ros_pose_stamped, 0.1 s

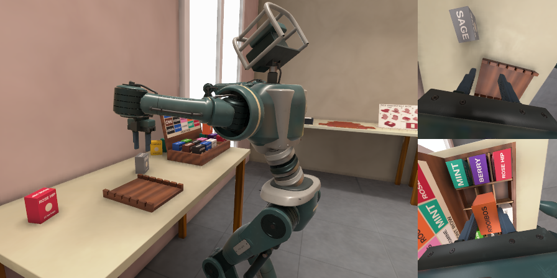R 557 -254 188, 0 1 -100, -95 -30 0, 43. L 453 299 150, 2 0 -100, -97 -25 -2, 50. Base. Camera -369 848 405, 62 -75 -22, -77 -64 2
right_pose: {position: {x: 0.5575, y: -0.2540, z: 0.1883}, orientation: {x: -0.806, y: 0.592, z: 0.000, w: 0.003}}
right_gripper: {position: 0.0429}
left_pose: {position: {x: 0.4535, y: 0.2985, z: 0.1504}, orientation: {x: -0.790, y: 0.613, z: -0.006, w: 0.006}}
left_gripper: {position: 0.0500}
base: {forward: 0.0000, left: 0.0000, turn_left: 0.000}

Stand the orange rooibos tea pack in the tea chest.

right_pose: {position: {x: 0.5651, y: -0.2598, z: 0.1812}, orientation: {x: -0.793, y: 0.609, z: -0.004, w: 0.004}}
right_gripper: {position: 0.0419}
left_pose: {position: {x: 0.4535, y: 0.2986, z: 0.1503}, orientation: {x: -0.790, y: 0.613, z: -0.005, w: 0.005}}
base: {forward: 0.0001, left: 0.0000, turn_left: 0.000}
